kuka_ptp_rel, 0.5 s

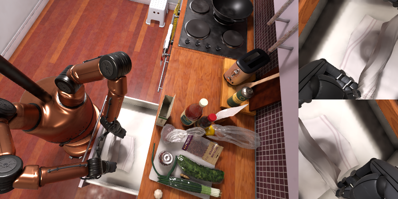R joints -10 68 28 87 -62 43 18, 452 114 828, -25 -33 -91, 53 74 -42, 0, tips 12 30 106, 19 41 105, 3 42 106, -11 39 102. L joints 38 32 25 139 -102 36 114, 326 236 829, -35 -25 -91, -74 -53 42, 0, tips 12 -29 105, 17 -42 105, 4 -40 105, -10 -39 102. Torso joints 100. Camera 549 261 1833, -29 24 -93, 52 85 6

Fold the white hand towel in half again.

R: PTP_REL {A1 0.13, A2 -0.21, A3 -0.14, A4 0.52, A5 -0.15, A6 -0.31, A7 0.21}
L: PTP_REL {A1 -0.09, A2 0.11, A3 0.10, A4 0.21, A5 -0.27, A6 0.19, A7 0.49}
